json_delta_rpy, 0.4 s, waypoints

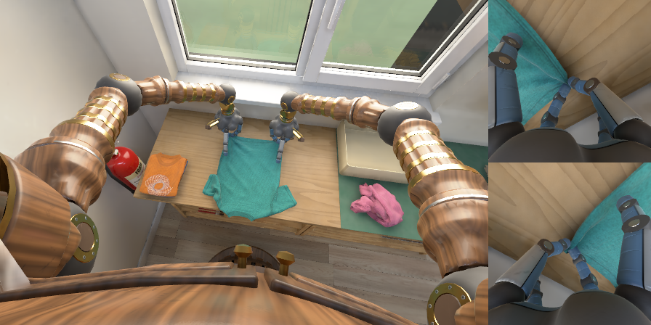R 743 -75 878, 1 0 -100, 0 100 0, 0, tips 0 -11 180, 115 0 177, 1 9 179, -129 0 171. L 745 185 877, 0 0 -100, 1 100 0, 0, tips 0 9 180, 116 0 177, 0 -10 179, -116 0 176. Base. Camera 104 11 1810, 46 7 -88, 15 -99 0

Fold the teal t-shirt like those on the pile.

{"right": {"position": {"x": -0.3, "y": -0.1, "z": -0.3}, "rotation": {"roll": 0.1, "pitch": 0.2, "yaw": 0.0}, "thumb": {"thumb_x": 0.0, "thumb_y": 30.2, "thumb_z": -20.7}, "index": {"index_x": -0.1, "index_y": 0.0, "index_z": 0.1}, "middle": {"middle_x": -0.9, "middle_y": -38.2, "middle_z": -29.9}, "ring": {"ring_x": -0.2, "ring_y": 0.0, "ring_z": -0.6}}, "left": {"position": {"x": 0.4, "y": 0.0, "z": 0.2}, "rotation": {"roll": -0.1, "pitch": 0.1, "yaw": 0.0}, "thumb": {"thumb_x": 0.0, "thumb_y": -29.8, "thumb_z": -21.4}, "index": {"index_x": 0.4, "index_y": 0.0, "index_z": 0.2}, "middle": {"middle_x": 0.0, "middle_y": 38.6, "middle_z": -30.7}, "ring": {"ring_x": 0.4, "ring_y": 0.0, "ring_z": 0.2}}, "base": {"forward": 0.0, "left": 0.1, "turn_left": 0.0}}
